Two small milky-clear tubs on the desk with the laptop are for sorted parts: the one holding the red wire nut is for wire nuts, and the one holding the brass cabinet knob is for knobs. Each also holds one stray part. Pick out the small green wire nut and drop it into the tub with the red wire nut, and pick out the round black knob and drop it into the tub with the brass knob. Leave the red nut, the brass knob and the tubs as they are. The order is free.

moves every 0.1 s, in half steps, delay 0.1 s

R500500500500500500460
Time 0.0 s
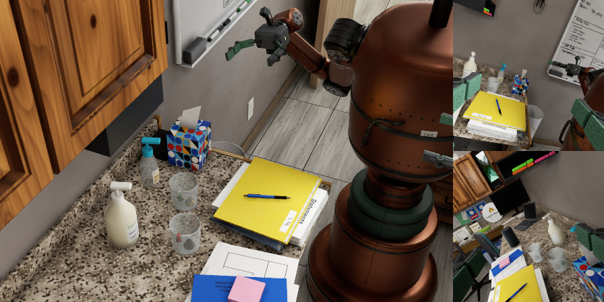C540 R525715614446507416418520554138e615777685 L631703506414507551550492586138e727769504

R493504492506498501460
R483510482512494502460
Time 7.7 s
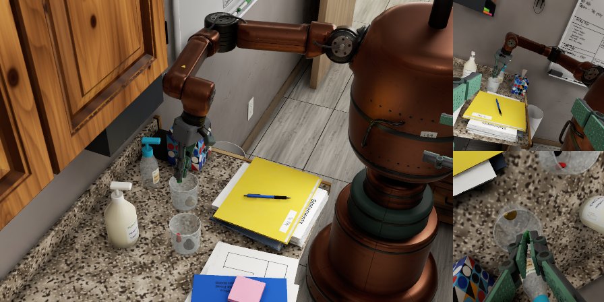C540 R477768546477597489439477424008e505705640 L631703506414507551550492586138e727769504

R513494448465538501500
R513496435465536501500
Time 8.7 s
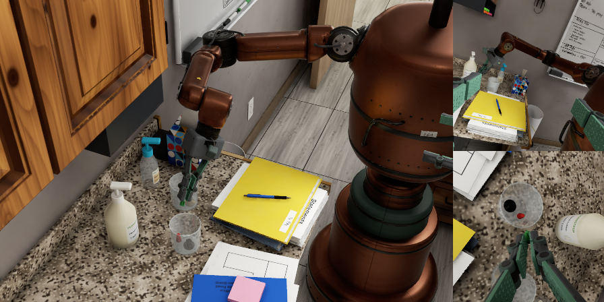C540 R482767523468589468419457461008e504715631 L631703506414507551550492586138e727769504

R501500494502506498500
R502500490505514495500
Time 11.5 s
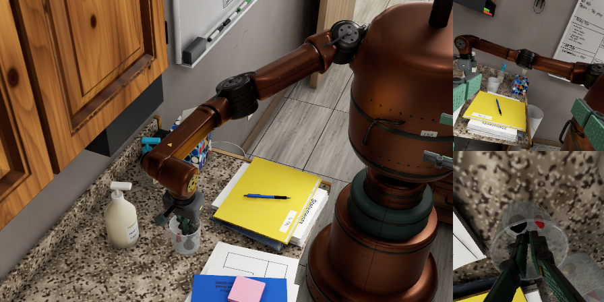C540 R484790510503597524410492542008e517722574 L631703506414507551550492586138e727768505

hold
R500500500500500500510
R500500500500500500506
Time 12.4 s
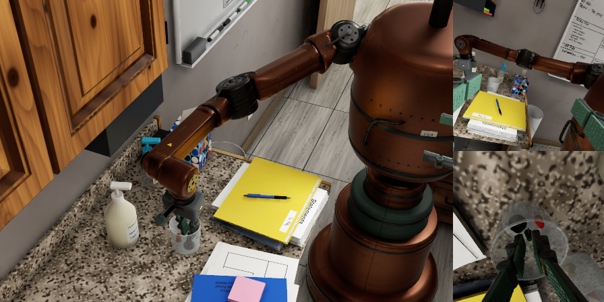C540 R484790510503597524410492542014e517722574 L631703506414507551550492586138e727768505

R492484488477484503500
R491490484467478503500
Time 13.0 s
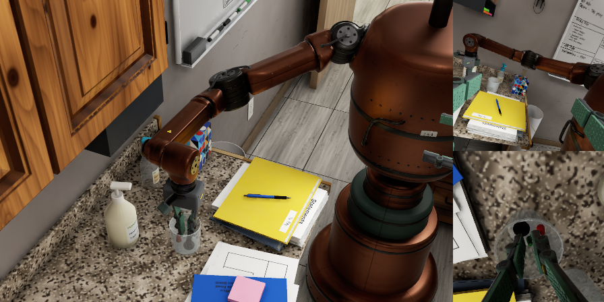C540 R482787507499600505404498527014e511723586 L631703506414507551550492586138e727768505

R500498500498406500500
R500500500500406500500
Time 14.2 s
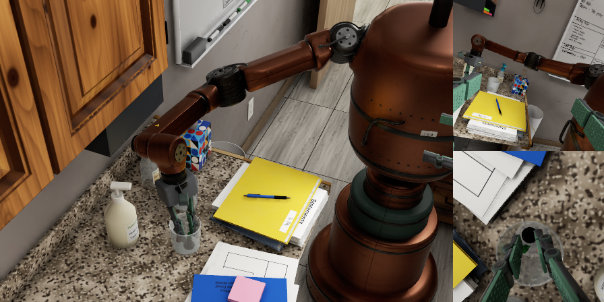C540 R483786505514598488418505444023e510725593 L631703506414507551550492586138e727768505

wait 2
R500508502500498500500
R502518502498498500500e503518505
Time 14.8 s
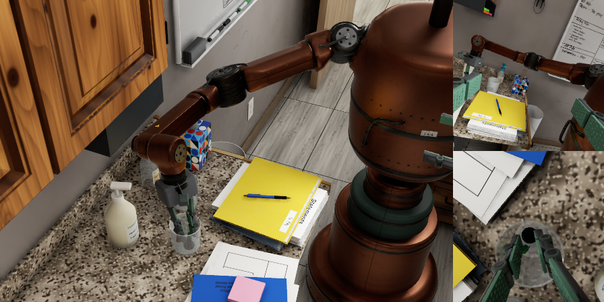C540 R483788506514598487418505443023e510727593 L631703506414507551550492586138e727769505

R500524500
R500518502
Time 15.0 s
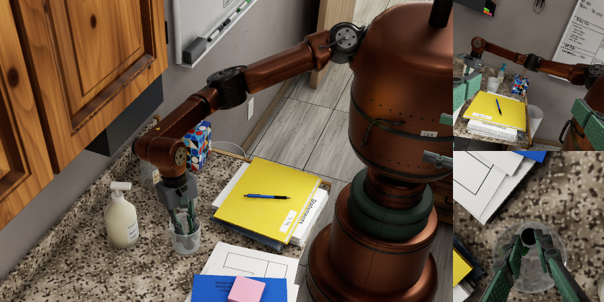C540 R483791506515598487418505443023e510728593 L631703506414507551550492586138e727769505

R500510500
hold
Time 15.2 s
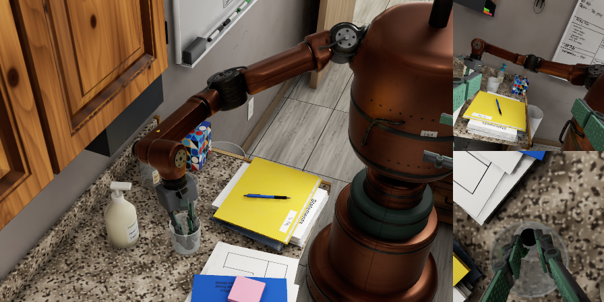C540 R483792506515598487418505443023e510729593 L631703506414507551550492586138e727768505

hold
R500500500500500502477
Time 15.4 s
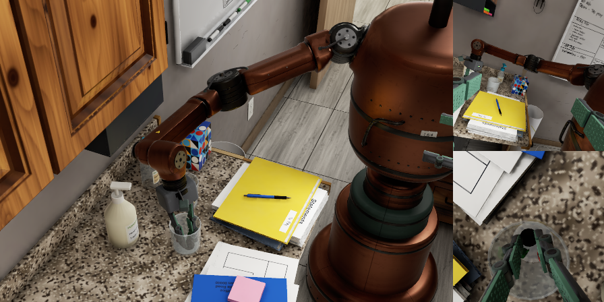C540 R483792506515598487418505443023e510729593 L631703506414507551550492586138e727768505

hold
hold
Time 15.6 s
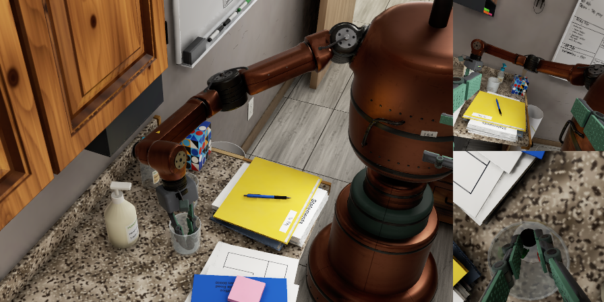C540 R483792506514598487418504443023e510729593 L631703506414507551550492586138e727768505

hold
hold
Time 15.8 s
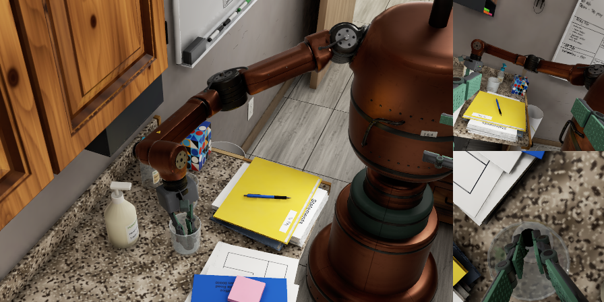C540 R483793506514598487418504443015e510729593 L631703506414507551550492586138e727769505

hold
R502496500
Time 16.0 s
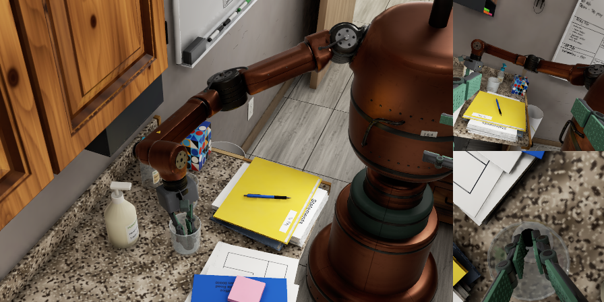C540 R483793506514598487418504443014e510729593 L631703506414507551550492586138e727769505

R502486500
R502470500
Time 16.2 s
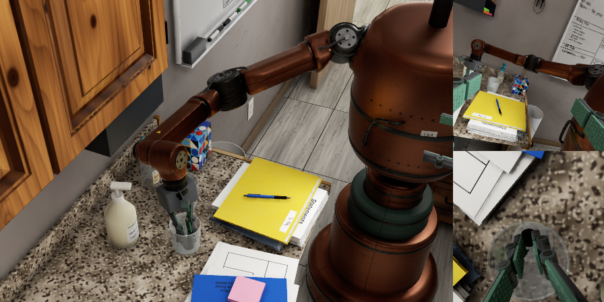C540 R483793506514598487418504443014e510729593 L631703506414507551550492586138e727769505

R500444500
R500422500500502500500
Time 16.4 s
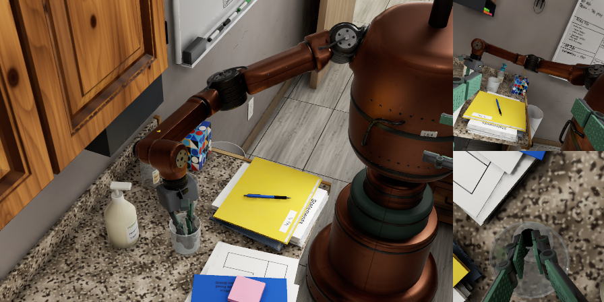C540 R483791506514598487418504443014e510728594 L631703506414507551550492586138e727769505

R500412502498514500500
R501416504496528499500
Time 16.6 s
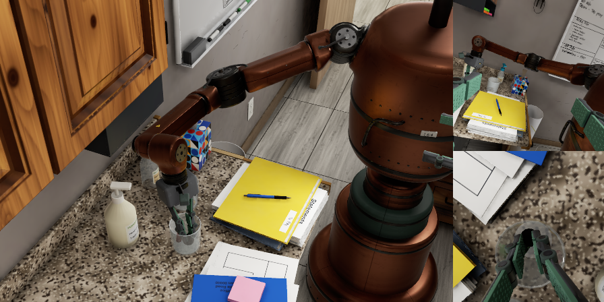C540 R483783506514598486418504444016e509724594 L631703506414507551550492586138e727769505

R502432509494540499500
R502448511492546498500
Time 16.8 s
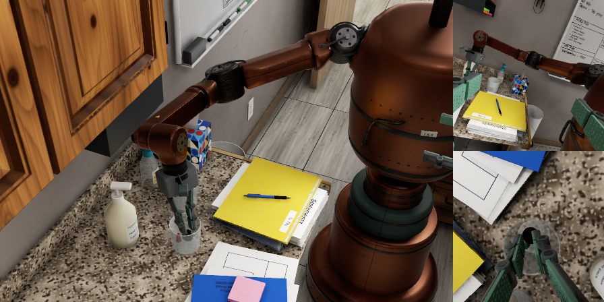C540 R483778506513598485414503448016e508722596 L631703506414507551550492586138e727769505

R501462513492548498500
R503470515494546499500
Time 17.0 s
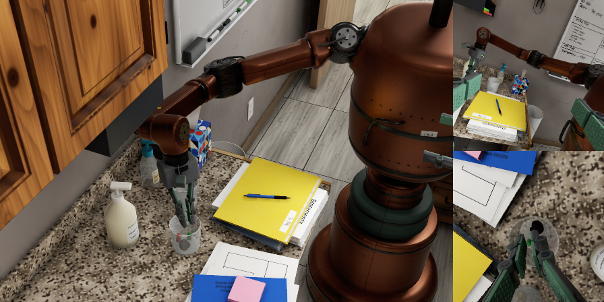C540 R483773507510598481408502460007e507721599 L631703506414507551550492586138e727769505

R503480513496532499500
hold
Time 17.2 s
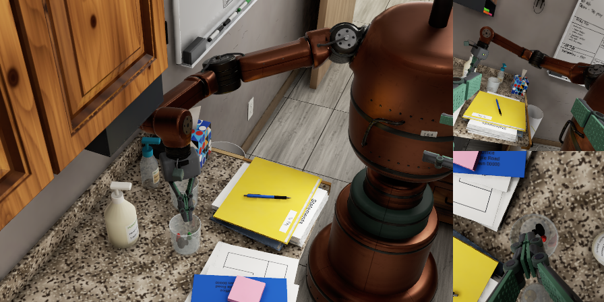C540 R484770508508597478404502473000e506721603 L631703506414507551550492586138e727769505

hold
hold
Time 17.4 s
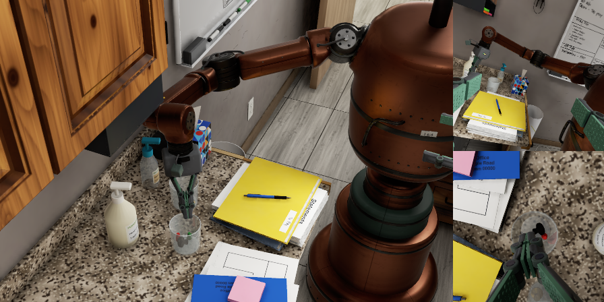C540 R484769509506597477402501480000e505720606 L631703506414507551550492586138e727769505

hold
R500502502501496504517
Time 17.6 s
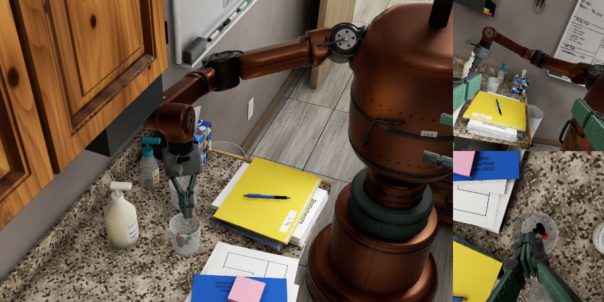C540 R484769509506597477402502480000e505720606 L631703506414507551550492586138e727769505

R497506504504492511500
R492514507508486520500
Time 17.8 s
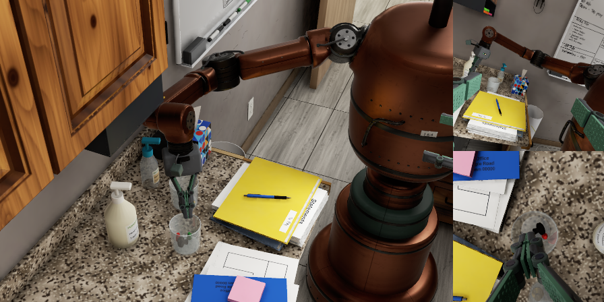C540 R484769509506597477402501479002e505720606 L631703506414507551550492586138e727769505

R490518508512480529500
R488522510514478531500
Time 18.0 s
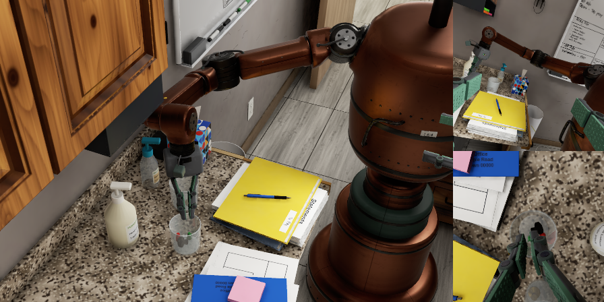C540 R483770509502598479403497476013e505720606 L631703506414507551550492586138e727769505

R490520510514478531500
R492518511511482525500
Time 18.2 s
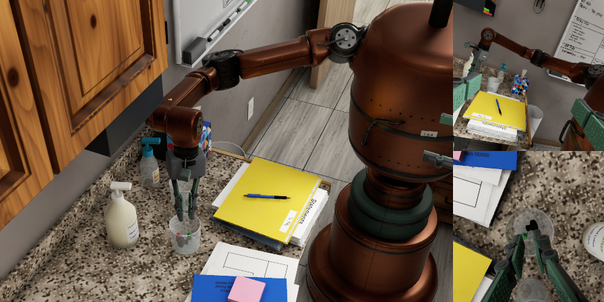C540 R482772510495598482405489470017e505719605 L631703506414507551550492586138e727769505

R494512507508486520500
R495506503
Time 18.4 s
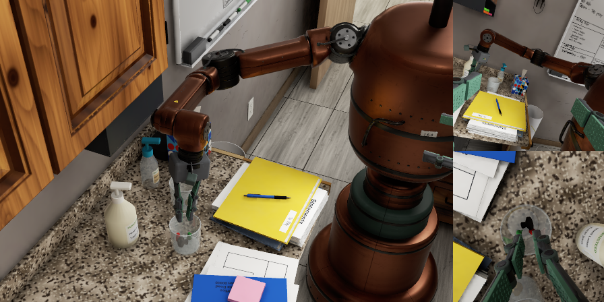C540 R482774511487598486408483464017e505718605 L631703506414507551550492586138e727769505

hold
hold
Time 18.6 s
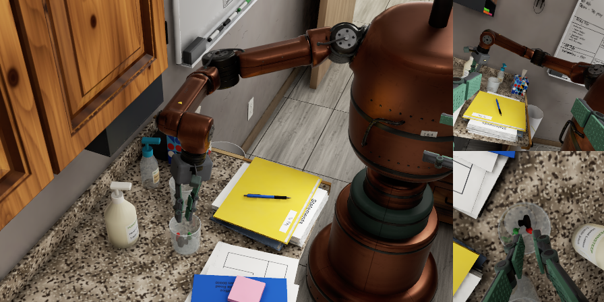C540 R481775511483598487410479461017e505718605 L631703506414507551550492586138e727769505

hold
R501516494498500500500
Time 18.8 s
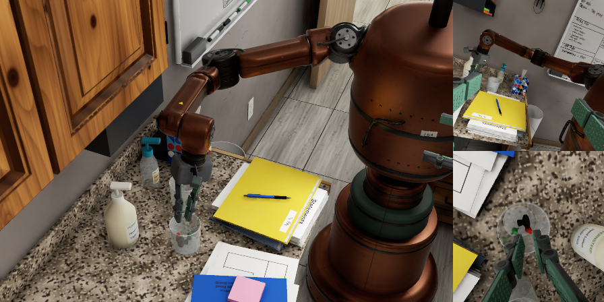C540 R481775511483598487411479461017e505718605 L631703506414507551550492586138e727769505

R501534486498500502500
R501556478
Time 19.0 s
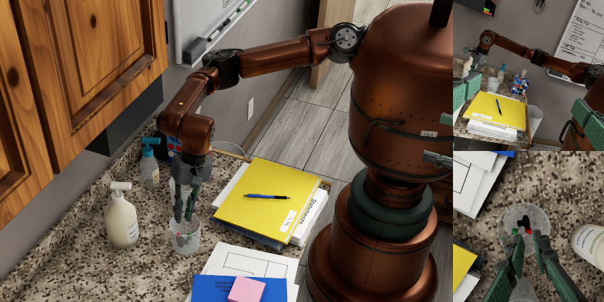C540 R481777510483598486411479461017e505719605 L631703506414507551550492586138e727768505

R499564475498502502500
R500562480
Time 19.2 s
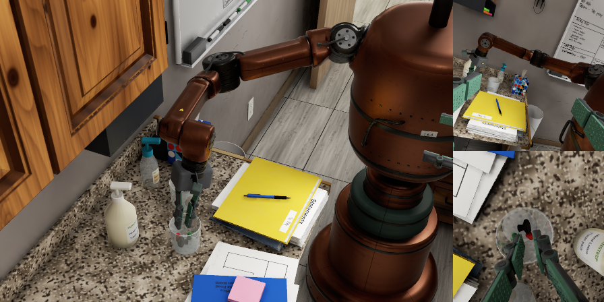C540 R481782508483597486411478461017e506721603 L631703506414507551550492586138e727769505

R499552485
R500538492
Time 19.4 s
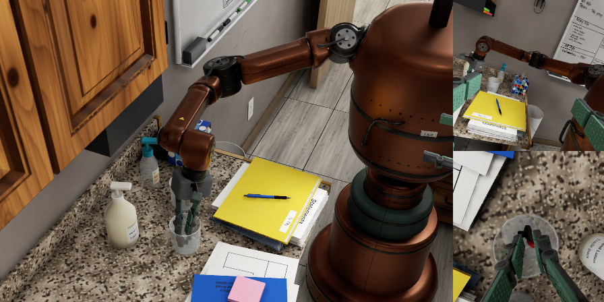C540 R481786507483597486410478461017e507723602 L631703506414507551550492586138e727769505

R499528496
hold
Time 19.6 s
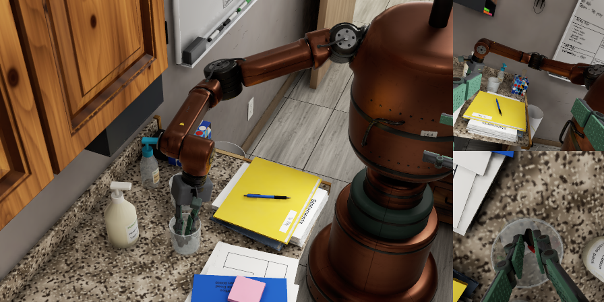C540 R481790506482597486410478462017e507725601 L631703506414507551550492586138e727768505

hold
hold
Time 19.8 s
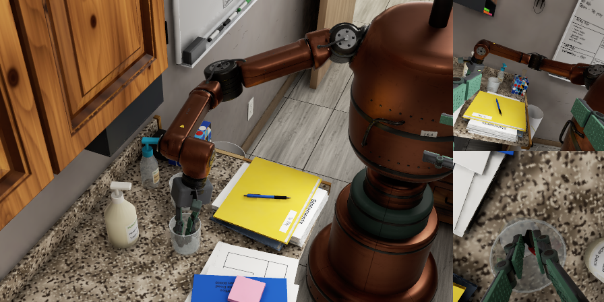C540 R481791506482597486410478462017e507725601 L631703506414507551550492586138e727768505

R502500500500500502483
hold
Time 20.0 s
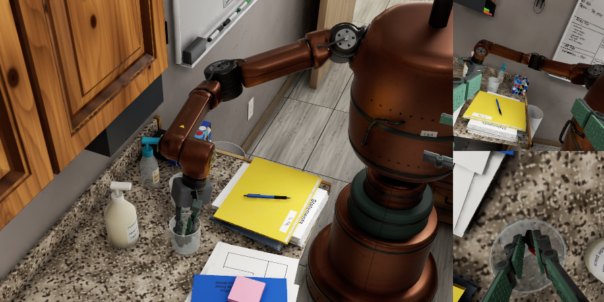C540 R481791506482597485410478462017e507725601 L631703506414507551550492586138e727768505

hold
R500498500
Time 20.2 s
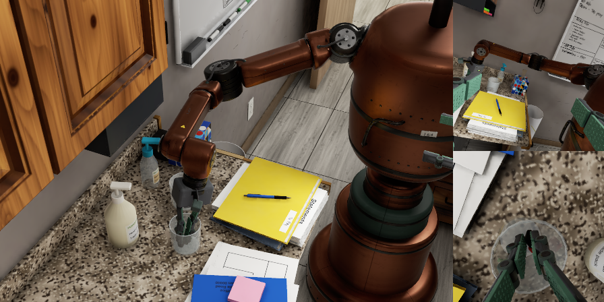C540 R481791506482597485410477462009e507725601 L631703506414507551550492586138e727768505

hold
hold
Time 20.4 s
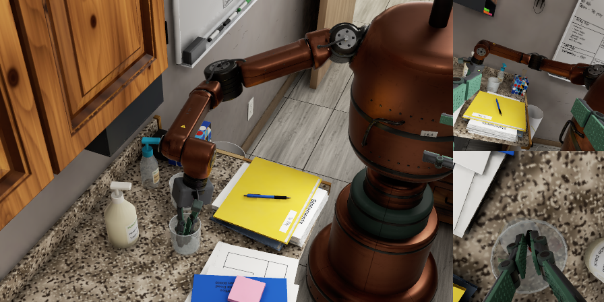C540 R481791506482597485410477462009e507725601 L631703506414507551550492586138e727769505

hold
hold
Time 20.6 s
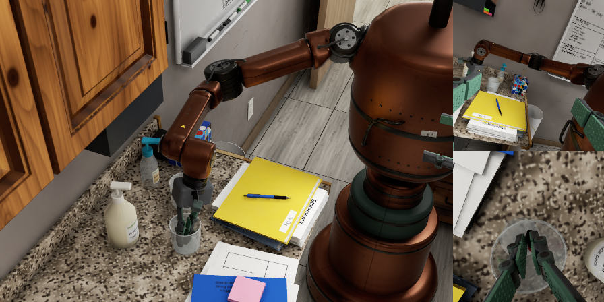C540 R481791506482597485410477462008e507725601 L631703506414507551550492586138e727769505

hold
R500486500
R500470500
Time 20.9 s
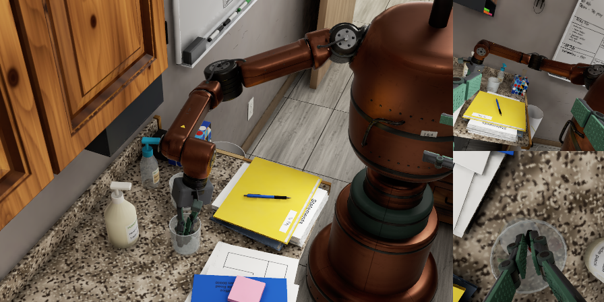C540 R481791506482597485410477462008e507725601 L631703506414507551550492586138e727769505

R500442500
R500420502500498500500
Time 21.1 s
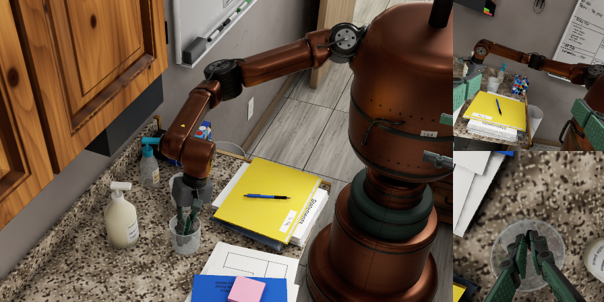C540 R481789506481597485411477462008e507725601 L631703506414507551550492586138e727769505

R501406504500498502500
R500406510499496504500
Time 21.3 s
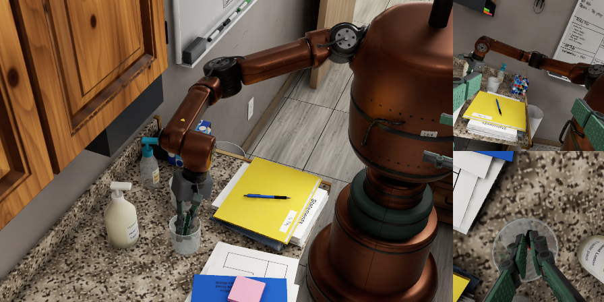C540 R481783506481597485411477462008e507722602 L631703506414507551550492586138e727769505

R498418528500494508500
R495436552500492510500
